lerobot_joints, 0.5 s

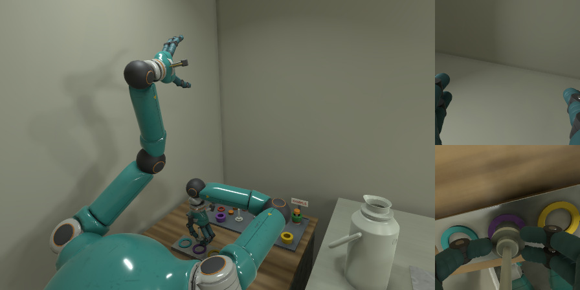R joints 122 47 -66 114 -85 97 26, 432 -19 58, 1 0 -100, -35 -93 -1, 28, tips 0 -24 129, 12 20 130, -12 22 130. L joints 164 5 1 74 156 109 -162, 461 10 731, 100 2 8, 8 -12 -99, 126, tips 0 75 145, 12 -74 147, -12 -74 147. Torso joints 249. Base. Camera -339 -443 756, 87 37 -33, 38 -92 -5
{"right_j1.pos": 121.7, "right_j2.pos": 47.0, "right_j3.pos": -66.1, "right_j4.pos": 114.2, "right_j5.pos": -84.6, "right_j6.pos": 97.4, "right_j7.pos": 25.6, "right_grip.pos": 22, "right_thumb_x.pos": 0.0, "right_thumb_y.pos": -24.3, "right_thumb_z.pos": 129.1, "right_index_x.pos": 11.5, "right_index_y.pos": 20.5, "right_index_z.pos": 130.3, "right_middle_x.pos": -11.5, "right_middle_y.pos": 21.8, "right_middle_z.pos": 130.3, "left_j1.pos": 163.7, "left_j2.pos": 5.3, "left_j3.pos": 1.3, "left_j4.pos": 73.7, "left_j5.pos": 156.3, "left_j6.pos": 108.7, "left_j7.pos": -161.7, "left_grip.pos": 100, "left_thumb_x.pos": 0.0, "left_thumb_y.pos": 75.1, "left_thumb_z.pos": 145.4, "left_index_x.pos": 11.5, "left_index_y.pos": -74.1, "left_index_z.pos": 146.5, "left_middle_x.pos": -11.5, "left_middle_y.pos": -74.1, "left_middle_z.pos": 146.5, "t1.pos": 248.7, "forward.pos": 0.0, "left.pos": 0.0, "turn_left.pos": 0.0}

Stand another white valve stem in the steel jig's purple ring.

{"right_j1.pos": 120.2, "right_j2.pos": 46.2, "right_j3.pos": -67.0, "right_j4.pos": 115.0, "right_j5.pos": -85.8, "right_j6.pos": 96.3, "right_j7.pos": 28.4, "right_grip.pos": 11, "right_thumb_x.pos": 0.0, "right_thumb_y.pos": -21.4, "right_thumb_z.pos": 127.8, "right_index_x.pos": 11.5, "right_index_y.pos": 17.7, "right_index_z.pos": 129.4, "right_middle_x.pos": -11.5, "right_middle_y.pos": 18.9, "right_middle_z.pos": 129.2, "left_j1.pos": 163.7, "left_j2.pos": 5.3, "left_j3.pos": 1.3, "left_j4.pos": 73.6, "left_j5.pos": 156.3, "left_j6.pos": 108.7, "left_j7.pos": -161.6, "left_grip.pos": 100, "left_thumb_x.pos": 0.0, "left_thumb_y.pos": 75.1, "left_thumb_z.pos": 145.4, "left_index_x.pos": 11.5, "left_index_y.pos": -74.1, "left_index_z.pos": 146.5, "left_middle_x.pos": -11.5, "left_middle_y.pos": -74.1, "left_middle_z.pos": 146.5, "t1.pos": 248.7, "forward.pos": 0.0, "left.pos": 0.0, "turn_left.pos": 0.0}
